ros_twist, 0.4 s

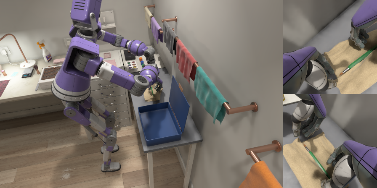R 451 34 777, -38 0 -93, 87 34 -36, 45, tips 15 17 124, 21 77 125, 4 77 125, -13 77 122. L 462 170 774, -47 -1 -88, -87 14 47, 15, tips 15 -32 125, 21 -62 125, 4 -62 125, -13 -62 121. Base. Camera 232 -1137 1757, 8 75 -65, 99 -16 -6

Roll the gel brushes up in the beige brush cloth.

right_twist: {linear: {x: 0.013, y: -0.007, z: 0.000}, angular: {x: -0.02, y: -0.13, z: -0.02}}
right_gripper: {position: 0.031}
right_thumb: {thumb_x: 0.000, thumb_y: 0.016, thumb_z: 0.000}
right_index: {index_x: 0.000, index_y: -0.013, index_z: 0.000}
right_middle: {middle_x: 0.000, middle_y: -0.018, middle_z: 0.000}
right_ring: {ring_x: 0.000, ring_y: -0.019, ring_z: 0.000}
left_twist: {linear: {x: 0.016, y: -0.008, z: 0.004}, angular: {x: -0.02, y: -0.15, z: -0.04}}
left_gripper: {position: 0.023}
left_thumb: {thumb_x: 0.000, thumb_y: 0.010, thumb_z: 0.000}
left_index: {index_x: 0.000, index_y: -0.010, index_z: 0.000}
left_middle: {middle_x: 0.000, middle_y: -0.009, middle_z: 0.000}
left_ring: {ring_x: 0.001, ring_y: -0.011, ring_z: -0.001}
cmd_vel: {linear: {x: 0.000, y: 0.000}, angular: {z: 0.000}}
